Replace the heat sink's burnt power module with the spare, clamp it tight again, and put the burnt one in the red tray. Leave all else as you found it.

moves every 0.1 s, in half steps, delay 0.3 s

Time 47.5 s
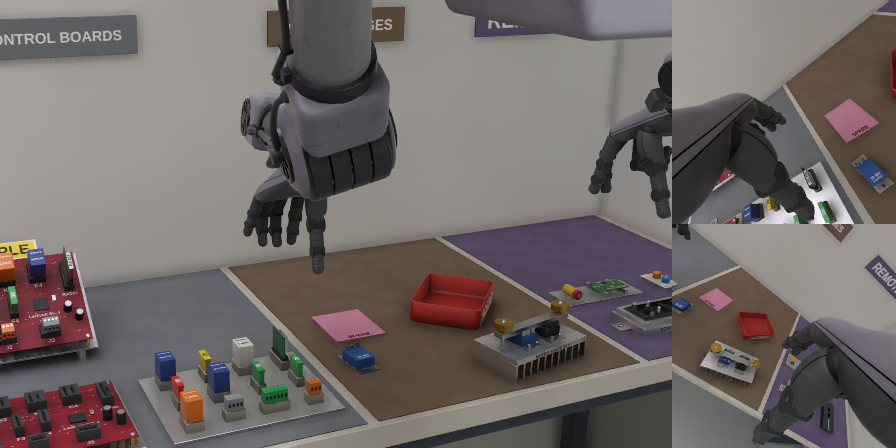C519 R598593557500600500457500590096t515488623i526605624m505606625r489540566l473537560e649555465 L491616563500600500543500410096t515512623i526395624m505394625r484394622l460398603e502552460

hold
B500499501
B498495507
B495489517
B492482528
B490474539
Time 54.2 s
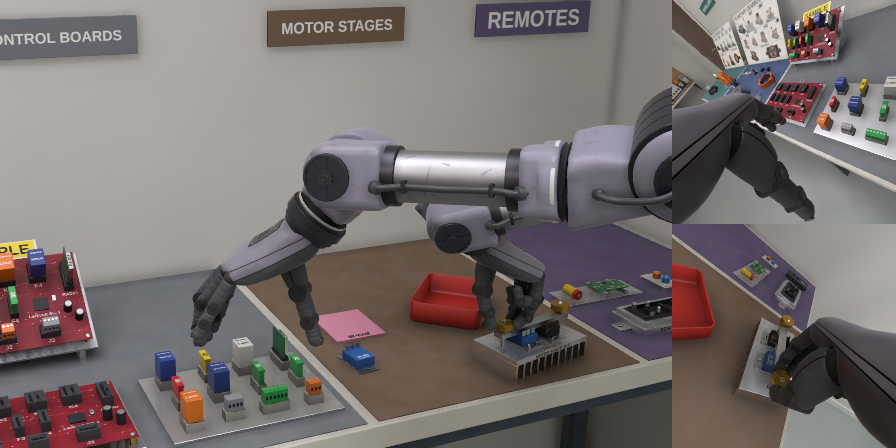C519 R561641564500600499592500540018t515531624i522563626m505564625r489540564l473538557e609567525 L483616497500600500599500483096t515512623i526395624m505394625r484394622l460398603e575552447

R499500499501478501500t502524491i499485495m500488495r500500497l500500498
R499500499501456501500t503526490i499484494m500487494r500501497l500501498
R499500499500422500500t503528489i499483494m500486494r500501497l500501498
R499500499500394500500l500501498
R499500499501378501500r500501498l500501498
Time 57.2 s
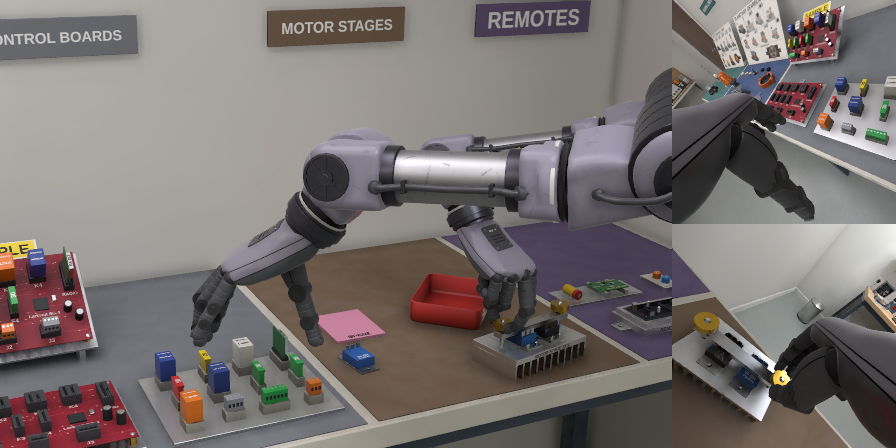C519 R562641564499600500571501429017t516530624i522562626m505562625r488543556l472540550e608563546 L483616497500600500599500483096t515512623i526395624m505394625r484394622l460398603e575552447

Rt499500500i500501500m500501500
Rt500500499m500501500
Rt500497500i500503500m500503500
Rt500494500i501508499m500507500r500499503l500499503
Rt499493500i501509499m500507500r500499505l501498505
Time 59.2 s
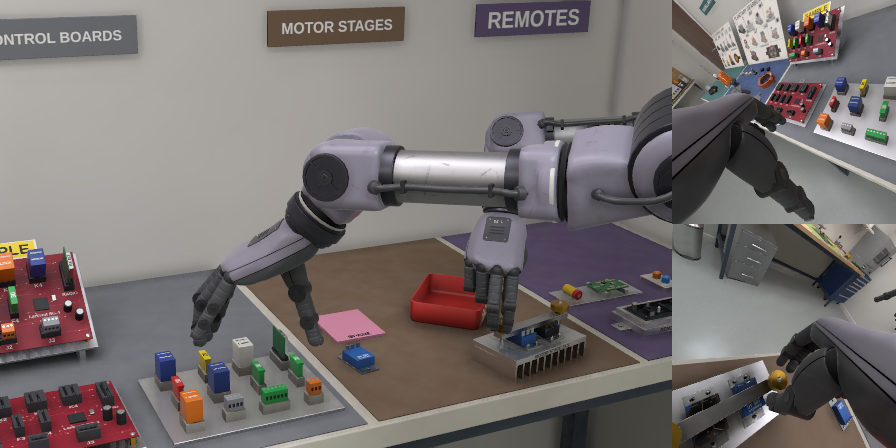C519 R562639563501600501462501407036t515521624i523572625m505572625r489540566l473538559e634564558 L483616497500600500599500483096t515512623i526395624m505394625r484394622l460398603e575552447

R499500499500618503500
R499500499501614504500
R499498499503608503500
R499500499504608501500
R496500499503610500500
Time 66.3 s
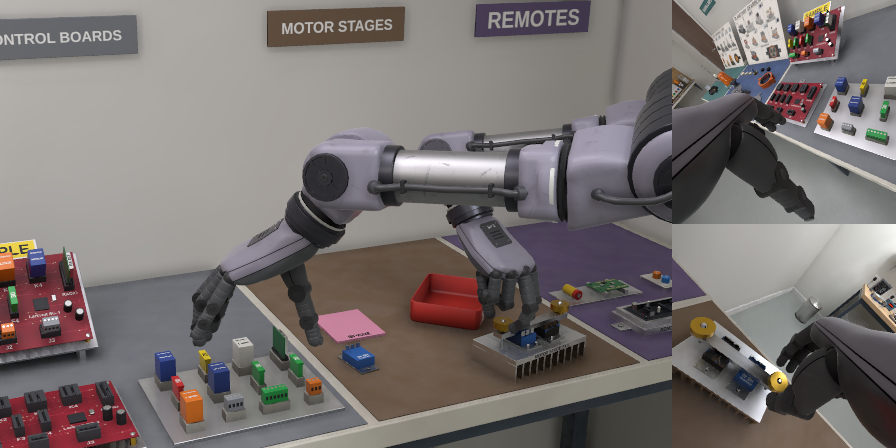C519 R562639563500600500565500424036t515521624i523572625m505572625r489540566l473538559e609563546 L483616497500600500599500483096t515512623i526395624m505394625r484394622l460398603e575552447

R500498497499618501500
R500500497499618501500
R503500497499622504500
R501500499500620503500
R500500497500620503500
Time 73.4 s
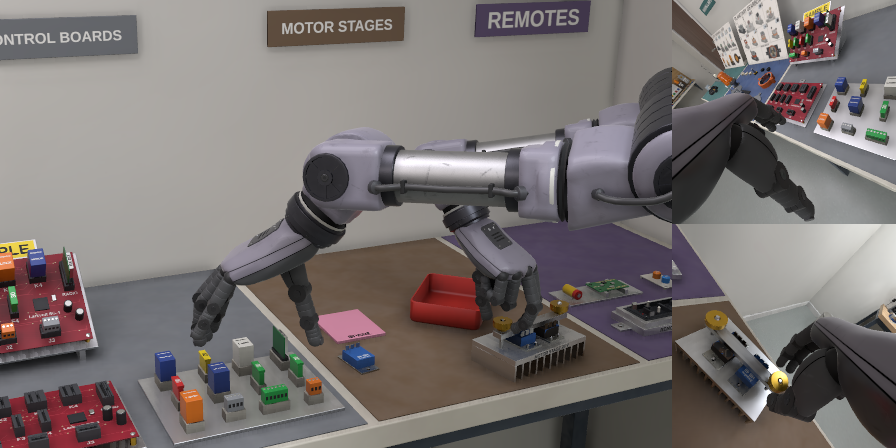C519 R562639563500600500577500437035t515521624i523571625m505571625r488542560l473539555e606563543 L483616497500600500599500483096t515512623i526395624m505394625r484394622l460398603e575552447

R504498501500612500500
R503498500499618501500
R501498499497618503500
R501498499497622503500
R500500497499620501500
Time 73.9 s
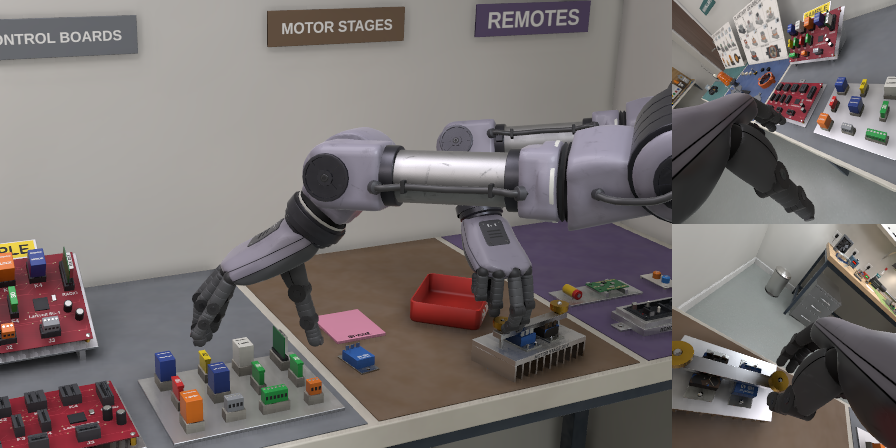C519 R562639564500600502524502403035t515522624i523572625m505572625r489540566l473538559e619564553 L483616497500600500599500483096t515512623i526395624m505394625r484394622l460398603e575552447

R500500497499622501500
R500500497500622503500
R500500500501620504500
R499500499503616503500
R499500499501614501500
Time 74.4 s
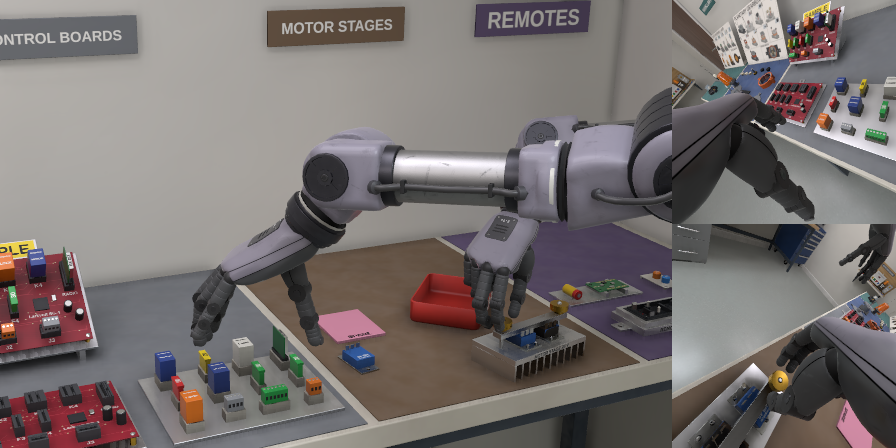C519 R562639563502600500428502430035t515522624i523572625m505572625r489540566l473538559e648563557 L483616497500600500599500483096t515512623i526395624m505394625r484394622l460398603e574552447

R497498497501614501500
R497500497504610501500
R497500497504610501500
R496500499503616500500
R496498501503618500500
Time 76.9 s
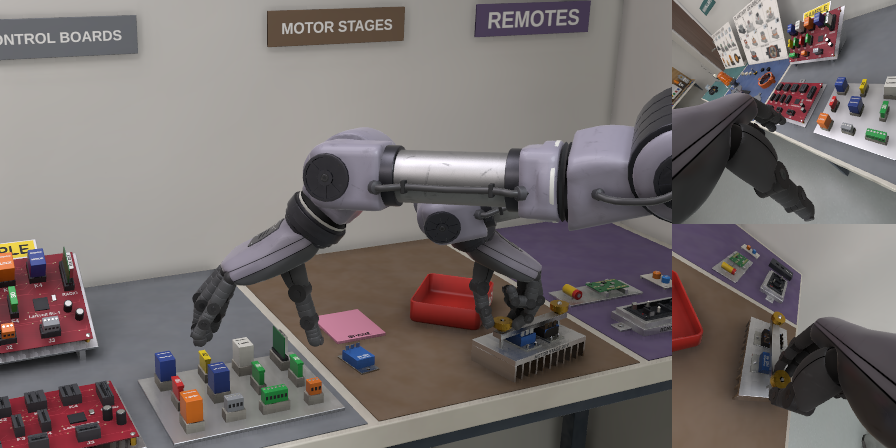C519 R561640564499600500597500524022t515527624i522563626m505565625r489540566l473538559e606566528 L483616497500600500599500483096t515512623i526395624m505394625r484394622l460398603e575552447

R499500499501392499500t500511497r500500497l500500498
R499500499503384500500t500513496i500494498m500493497l500500498
R500500497501382501500t500514496i499493498m500492497r500500497l500500498
R500500497501382501500t501516496i499493498m500491497r500501497l500501498
R500500497500380500500l500501498
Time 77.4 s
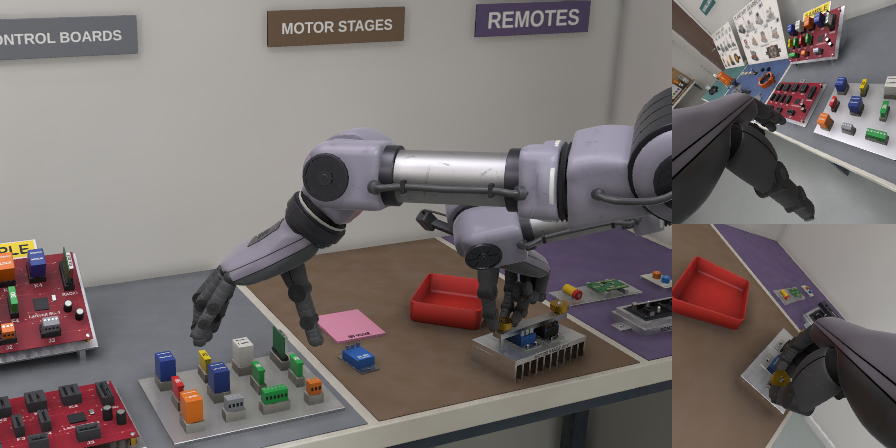C519 R561640564501600500561500579019t516529624i522563625m505563625r489540561l473538556e617569520 L483616497500600500599500483096t515512623i526395624m505394625r484394622l460398603e574552447

R501500499499380501500r500501498l500501498
R501500499499380501500r500501498l500501498
R501500499500382503500
R501500499500384503500
R503500500497386503500t500515495r500501499l500501499
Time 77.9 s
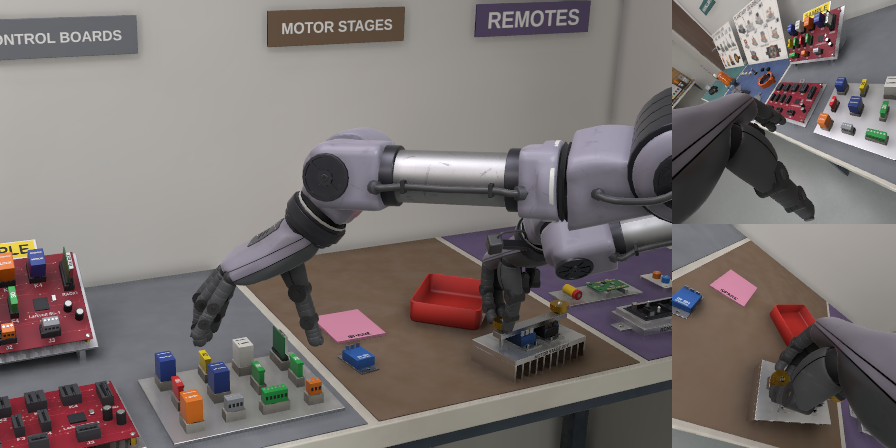C519 R561640563501600500462501592018t516530624i522563625m505563625r488541557l473539552e643570516 L483616497500600500599500483096t515512623i526395624m505394625r484394622l460398603e574552447

R503500500499392501500
R503500500499390501500
R503500500497390500500
R501500501496388499500
R501500501496384499500
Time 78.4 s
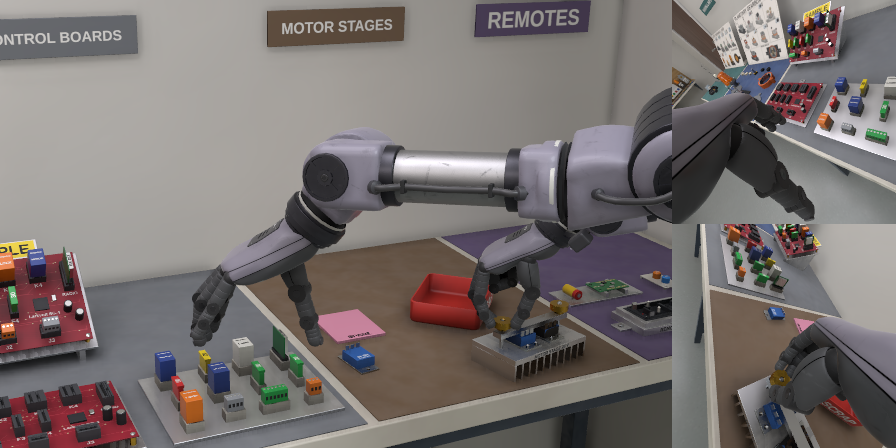C519 R561640563500600502402500518018t516530624i522563625m505563625r488543556l472540551e657568531 L483616497500600500599500483096t515512623i526395624m505394625r484394622l460398603e575552447

R501500501497382500500
R501498501497378500500
R501498501496382499500
R500500503497380497500
R500500503497380497500
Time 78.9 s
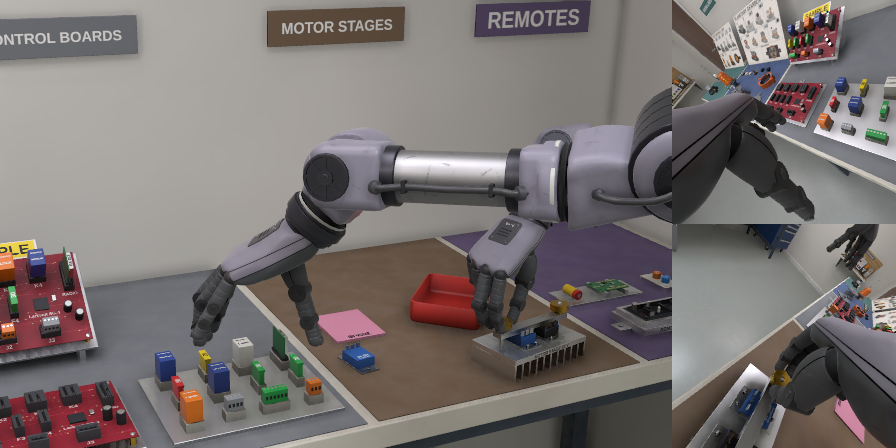C519 R562640563499600502432501427018t516530624i522563625m505563625r488543556l472540551e649564555 L483616497500600500599500483096t515512623i526395624m505394625r484394622l460398603e575552447

R500498503500378497500
R500498503500382497500
R499498501501388496500
R499498501501414496500
R499498501501440496500t499510497i500494498m500494498
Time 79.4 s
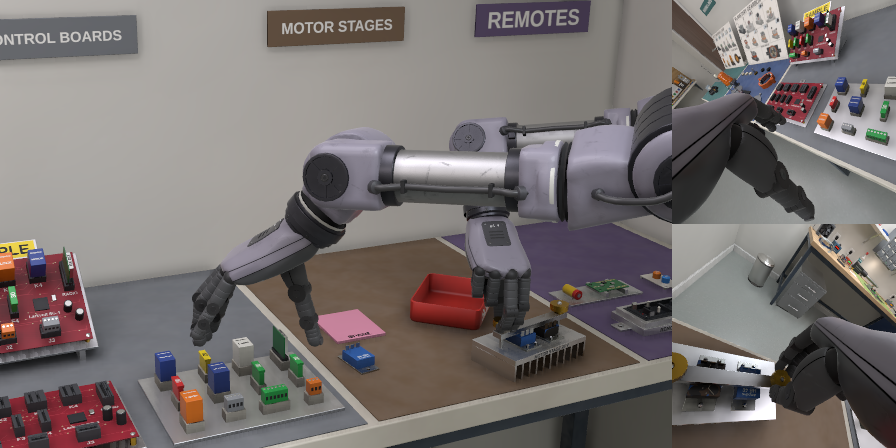C519 R562640564498600500530501405018t515530624i522563625m505563625r488543556l472540551e621564554 L483616497500600500599500483096t515512623i526395624m505394625r484394622l460398603e575552447

R500496500500470497500t500503499i500498499m500498499
R500496500t501500500i500501500m500501500
Rt501500500
Rt500500499i500501500m500501500
R500498500t500499500i500501500m500501500
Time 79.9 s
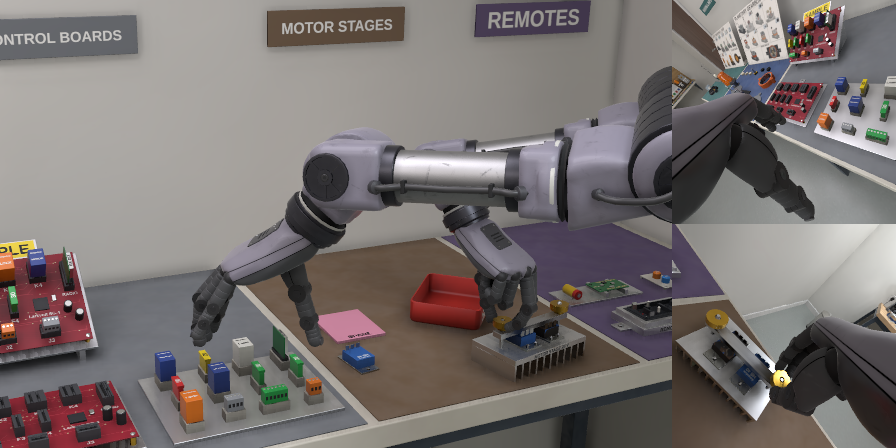C519 R562640564500600499577500436020t515529624i522563625m505563625r488543556l472540551e606563544 L483616497500600500599500483096t515512623i526395624m505394625r484394622l460398603e575552447

R500498500t500497500i500504500m500503500
Rt500494500i501507500m500508499r500499503l500499503
Rm500506499r500498506l501498505
Rt499497501m500504500r500498508l501498506
R500500500500508500500l500499505
R500500500500526500500r500499504
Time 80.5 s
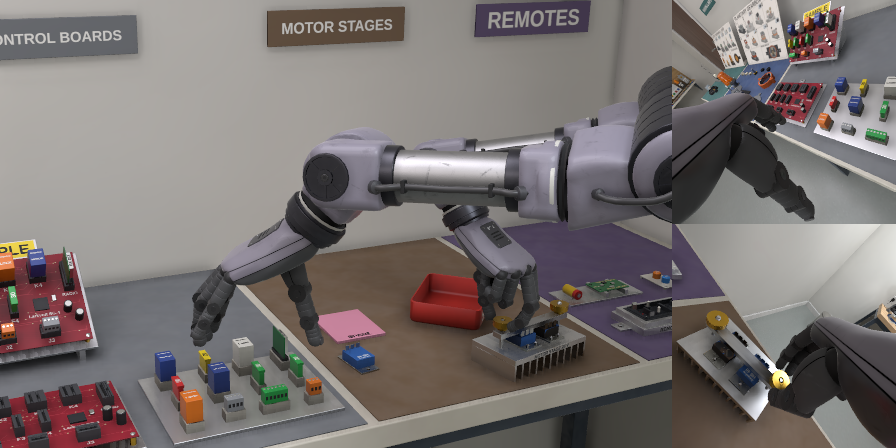C519 R561639564500600500577500436029t516525624i522568625m505569625r488542556l472540551e605563544 L483616497500600500599500483096t515512623i526395624m505394625r484394622l460398603e575552447

R501500501500554500500r500500502l500500502
R501498501500586500500
R503496500500606500500r500500501
R501498499500616500500
R503500497499618501500
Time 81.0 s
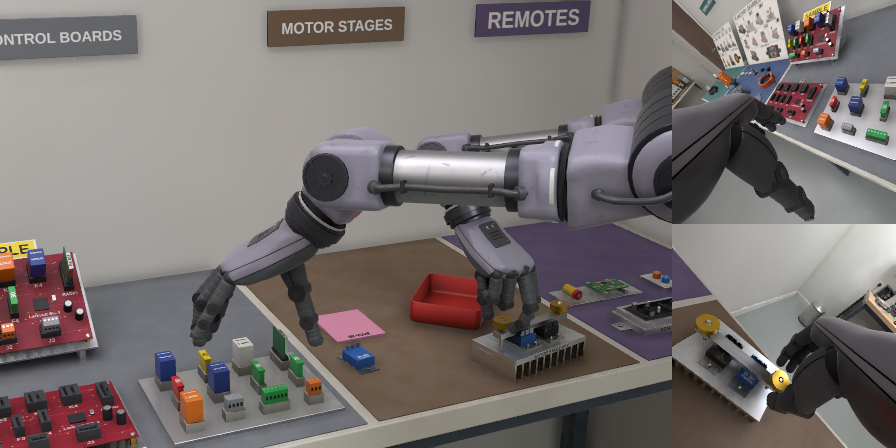C519 R561639564500600500564500423035t515522625i523572625m505573625r489540565l473538559e608563547 L483616497500600500599500483096t515512623i526395624m505394625r484394622l460398603e575552447

R503500497499620501500
R503498497500620503500
R500500497500620503500
R500500497500622503500
R499500499500620503500
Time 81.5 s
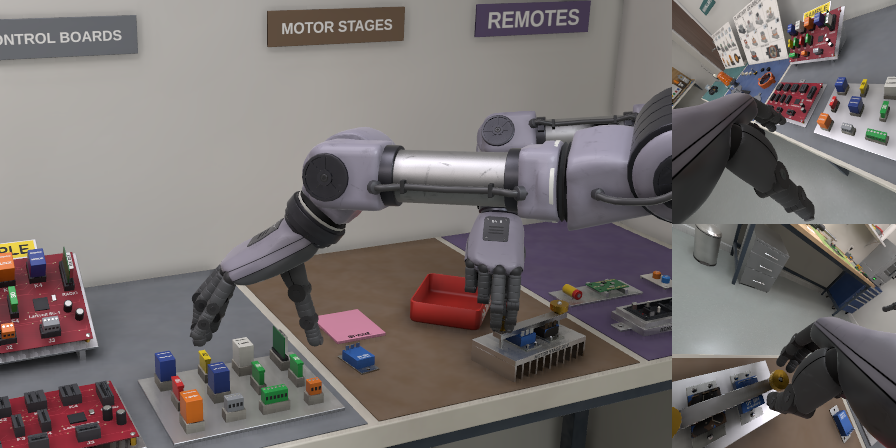C519 R562639564501600501471501404035t515522625i523572625m505573625r489540566l473538559e634564558 L483616497500600500599500483096t515512623i526395624m505394625r484394622l460398603e574552447

R499500496500618503500
R497500497501614504500
R497498497503610503500
R499498499504610501500
R497500497503610500500
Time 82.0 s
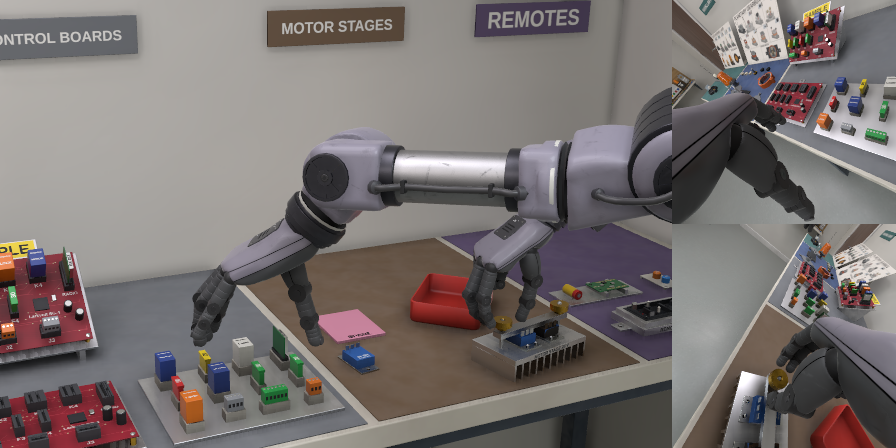C519 R562639563502600499403502478035t515522625i523572625m505573625r489540566l473538559e657565547 L483616497500600500599500483096t515512623i526395624m505394625r484394622l460398603e574552447

R497500497503610500500
R496500499503616500500
R497500500503620500500
R497500500503622500500
R499498501501618499500
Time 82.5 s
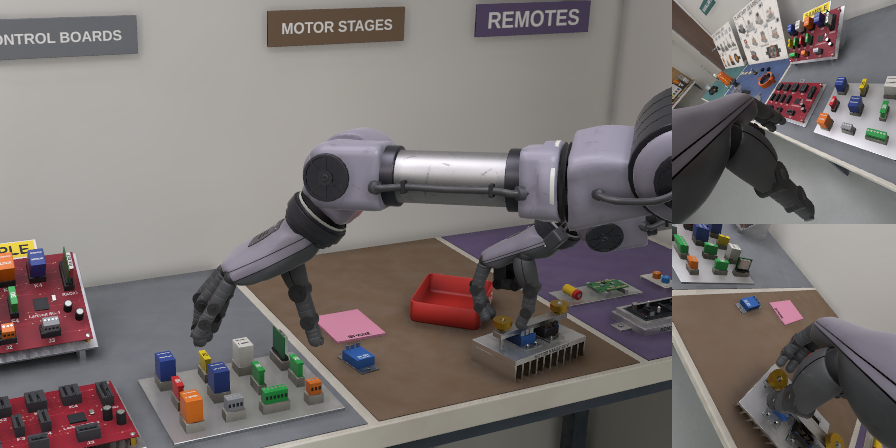C519 R562639563501600498426502567035t515522625i523572625m505573625r489540566l473538559e654569523 L483616497500600500599500483096t515512623i526395624m505394625r484394622l460398603e575552447

R499498501501618499500
R499498501503620497500
R497500500501620496500
R499498501500620497500
R499498501499614499500t500503500m500498500
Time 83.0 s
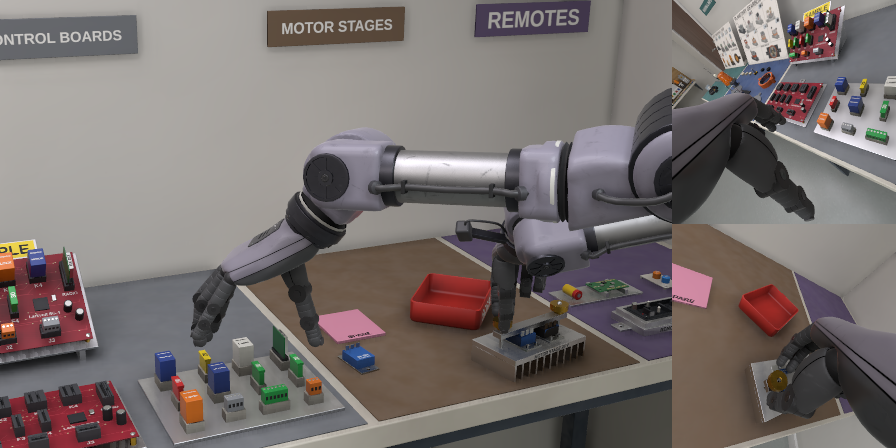C519 R561639563498600499521501598035t515522625i523572625m505573625r489540566l473538559e632570516 L483616497500600500599500483096t515512623i526395624m505394625r484394622l460398603e575552447

R503498500500590497500t500507500i500496501m500495500
R501498499499566496500m500495500
R501504499497534497500t500506500i500495500m500495500
R500508500t500505500i499494500m500495500
Rt500500499i499493500m500495500
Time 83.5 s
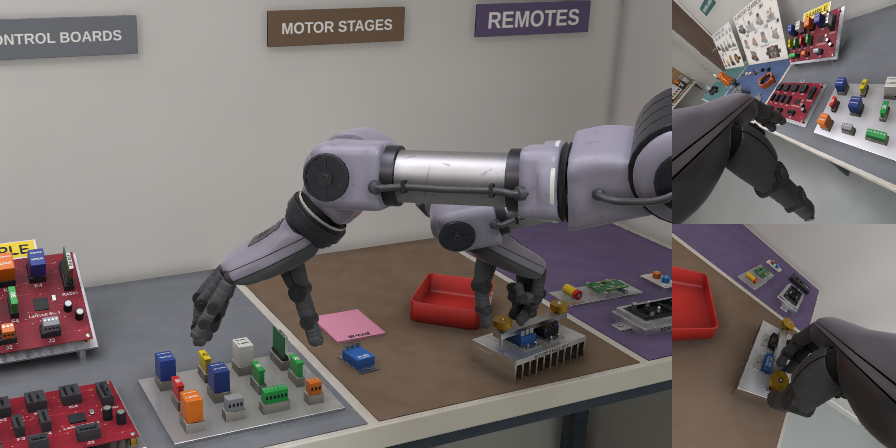C519 R561639564499600501593501537031t515525625i523571625m505570625r489540566l473538559e610567525 L483616497500600500599500483096t515512623i526395624m505394625r484394622l460398603e575552447

R503504500i499494500m500495500
Rt501507498i500497499m500498499
R499502499t502516496i500496498m500497498r500500498l500500498
R499502499500496500500t503523494i499493497m500494497r500500497
R500500500500480500500i499491497m500492497r500500497l500500497
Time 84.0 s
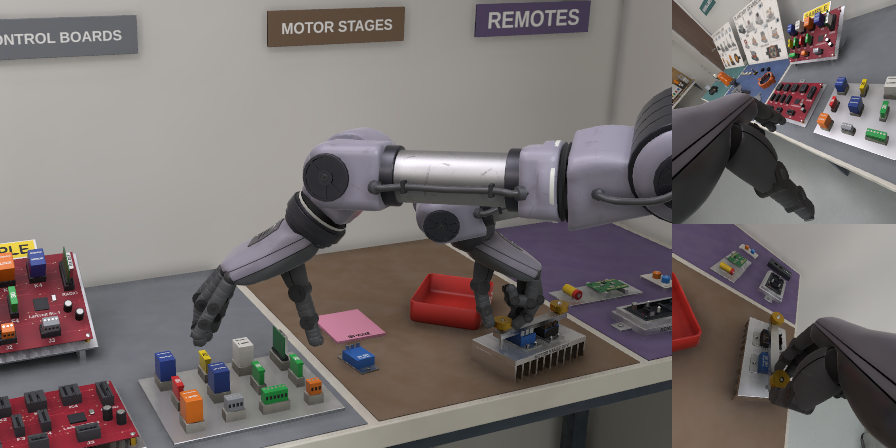C519 R561640564500600500597500523021t514527625i522563626m505563626r489540566l473538559e606566528 L483616497500600500599500483096t515512623i526395624m505394625r484394622l460398603e575552447

R501500501500458500500t502520494i499490497r500500497
R501502501501426501500r500500497l500500498
R500500500501400501500r500500497l500500498
R500500500501388501500r500500497l500500498
R500500500503382500500
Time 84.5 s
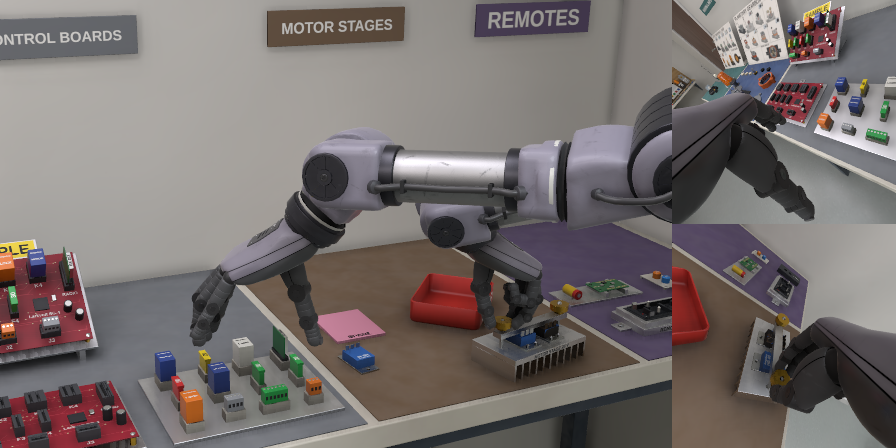C519 R561640564500600499593500537018t515531624i522564626m505563625r489540562l473538556e608566526 L483616497500600500599500483096t515512623i526395624m505394625r484394622l460398603e575552447

R500500500501382501500r500501498l500501498
R500500500501380501500
R499500501501380501500
R499500501501380501500r500501498l500501499
R499500501500380503500
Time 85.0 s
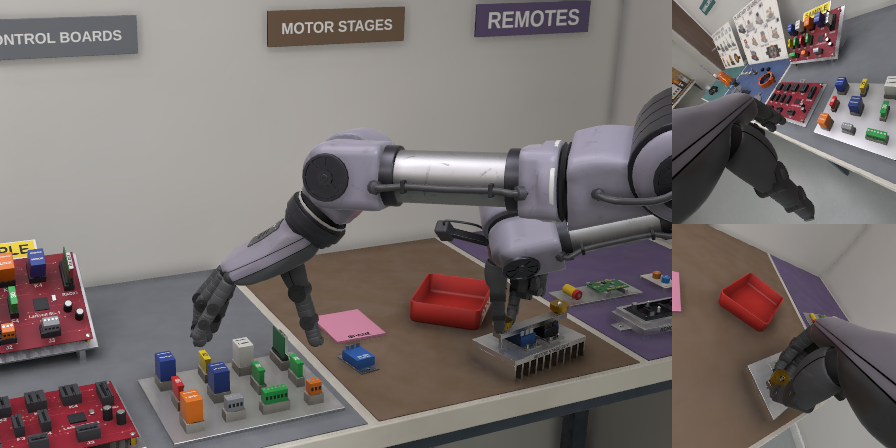C519 R561640563500600499524501597018t515531624i522563626m505563625r489540558l473538553e630570516 L483616497500600500599500483096t515512623i526395624m505394625r484394622l460398603e574552447

R499500501499378501500
R499500501499384501500
R499500501500390503500
R499500501499392504500
R497500500499390501500
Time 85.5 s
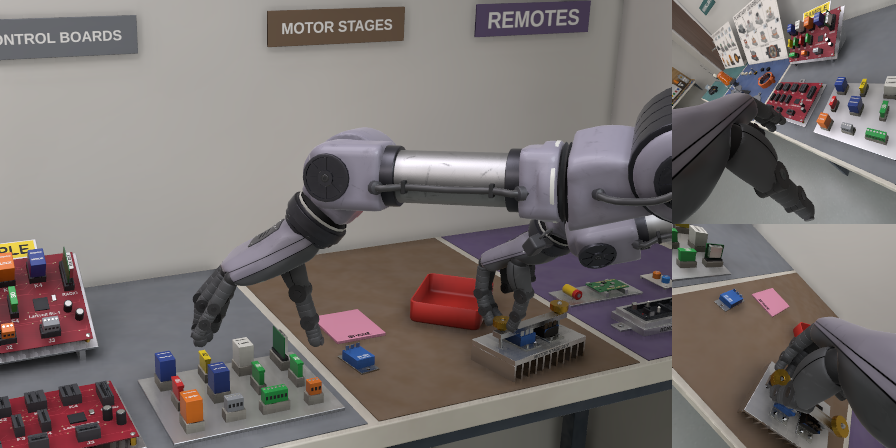C519 R561640563501600500427501569018t515530624i522563625m505563625r488542556l472540552e652569522 L484616497500600500599500483096t515512623i526395624m505394625r484394622l460398603e575552447

R497500500497388500500
R499500499497384500500
R499500499497382500500
R499500499497380500500
R499500499497380500500
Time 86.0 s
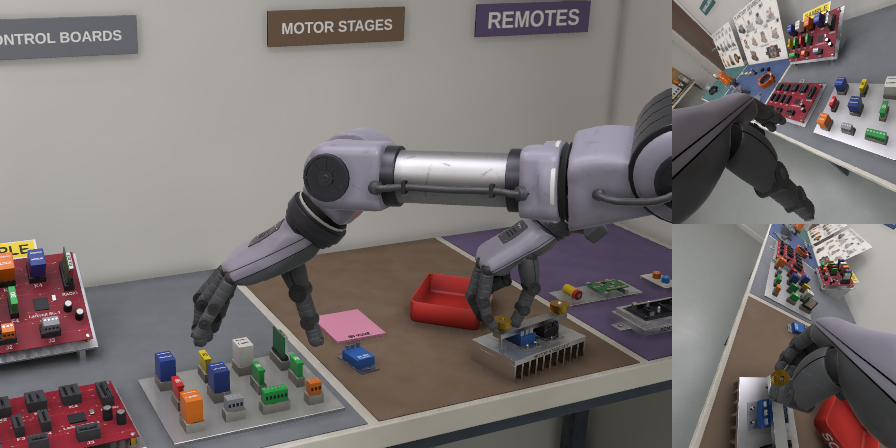C519 R561640563501600501402501480018t515530624i522563625m505563625r488542556l472540552e656566545 L484616497500600500599500483096t515512623i526395624m505394625r484394622l460398603e575552447

R499500499496378499500
R499500499496378499500
R499500499497382497500
R500498497499398499500
R500498497500424497500
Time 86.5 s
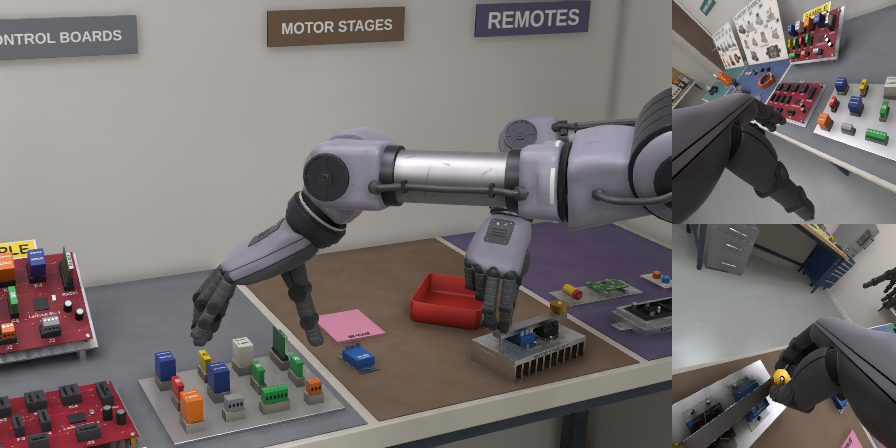C519 R561640564500600502468502405018t515530624i522563625m505563625r488542556l472540552e635564557 L483616497500600500599500484096t515512623i526395624m505394625r484394622l460398603e575552447

R500500497500454497500
hold
hold
hold
R500498497
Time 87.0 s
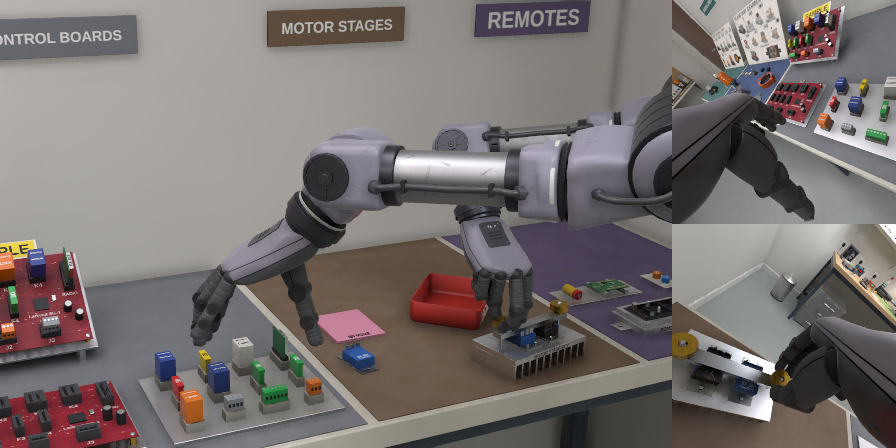C519 R561640564500600501543501410018t515530624i522563625m505563625r488542556l472540552e614564550 L483616497500600500599500483096t515512623i526395624m505394625r484394622l460398603e575552447

R500496497499500499500
R501492499
R500488500
R500488500
R500488500
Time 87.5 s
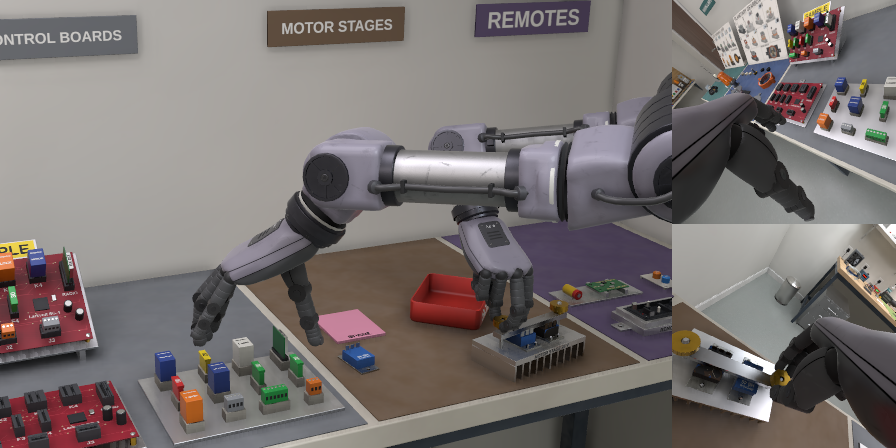C519 R561640563500600500544500410018t514530624i522563625m505563625r488542556l472540552e613564550 L483616497500600500599500483096t515512623i526395624m505394625r484394622l460398603e575552447

R500488500
R500488500
R500490500
hold
hold
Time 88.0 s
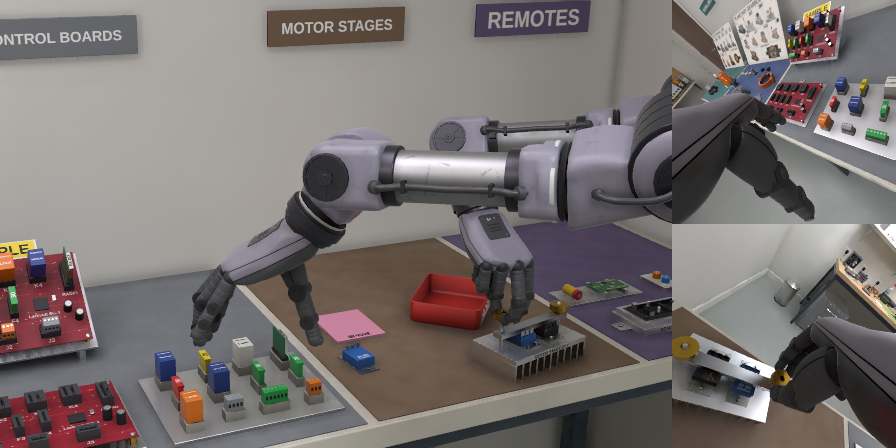C519 R561637563501600500544500410018t514531624i522563626m505563625r488542556l472540552e614564551 L483616497500600500599500483096t515512623i526395624m505394625r484394622l460398603e575552447

R497500500499502501500
R489498494499512501500
R479496487500528500500
R456494473501556501500
R437492461501580501500
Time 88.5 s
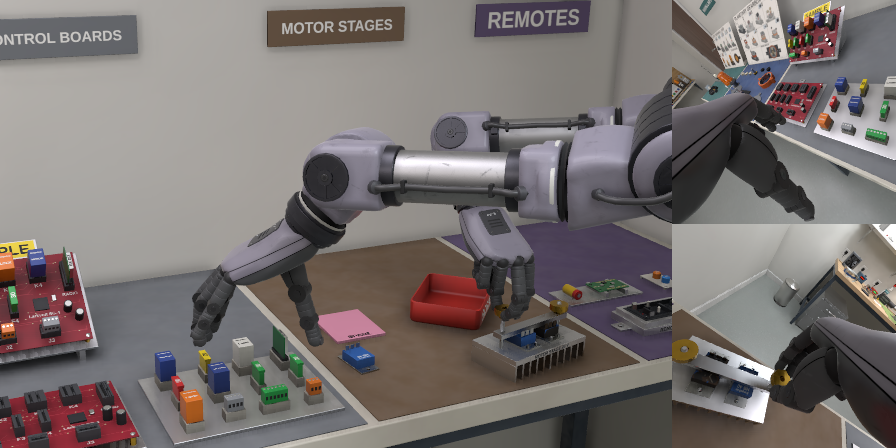C519 R561635563500600500544500410018t514531624i522563626m505563625r488542556l472540552e615564551 L483616497500600500599500483096t515512623i526395624m505394625r484394622l460398603e575552447

R424488454499598501500
R423488450499600501500
R433490457499588501500
R451500467500564503500
R469530483500540503500
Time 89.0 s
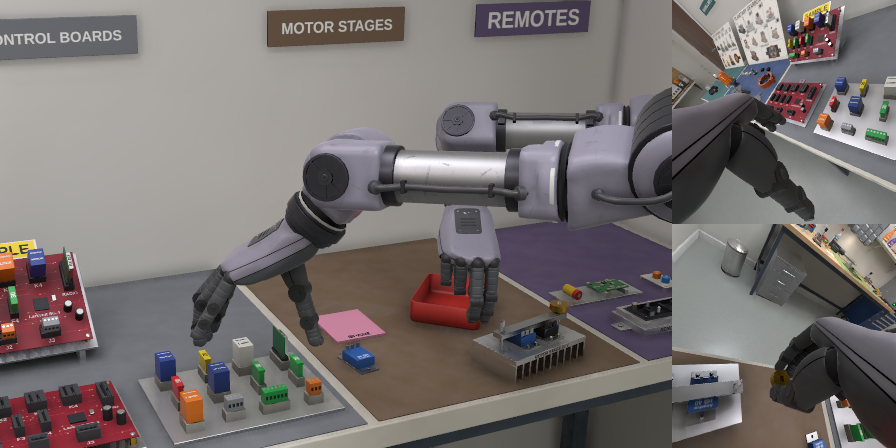C519 R549634556500600501493501400018t514531624i522563626m505563625r488542556l472540552e618565551 L483616497500600500599500483096t515512623i526395624m505394625r484394622l460398603e575552447

R485562490501520501500
R494588497500508500500
R499596499
R500576500t501519494m500491496r500501500l500501499
R500550500t501514496i500493498m500493497
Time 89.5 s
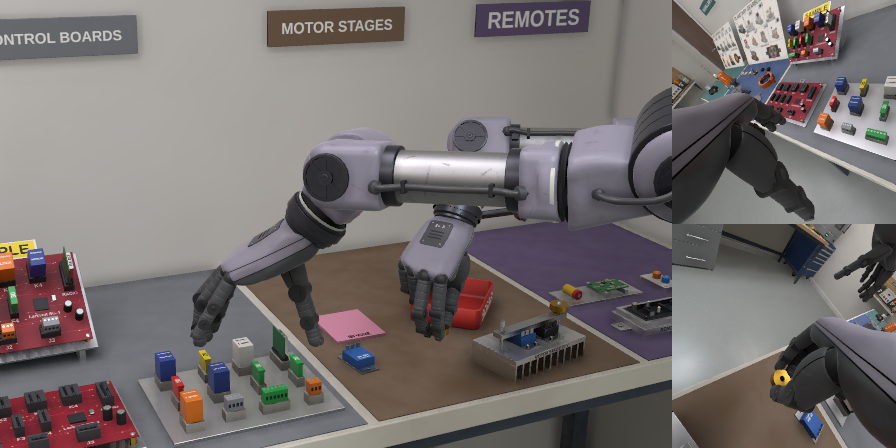C519 R538639549500600500445500417018t514531624i522563626m505563625r488542556l472540552e620567543 L483616497500600500599500483096t515512623i526395624m505394625r484394622l460398603e575552447

R500520500t500505499i500498499m500498499l500499500
R503506500501500501500t501500500i500501500m500501500r500499500l500499501
R500498500t501499500
hold
Rt500499500i500501500m500501500
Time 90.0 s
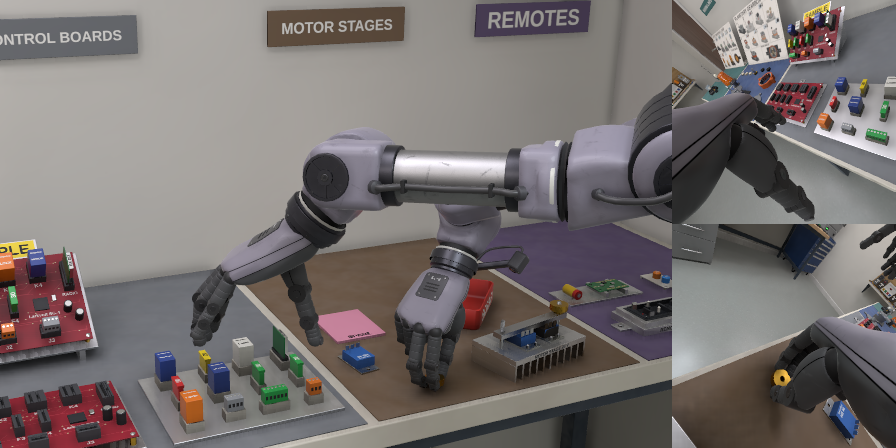C519 R538655549500600500444500417019t514530625i522564626m505564625r488543556l472540551e611565542 L483616497500600500599500483096t515512623i526395624m505394625r484394622l460398603e575552447

Rt500498500i500503500m500503500
Rt500494500i501507500m500507500r500499503l500499502
Rt500500499i500500499m500500499r500499505l500499504
R500486500t500499500i500501500m500501500r500499507l500499505
R500466500t500497500i500503500m500503500r500499506l500499505
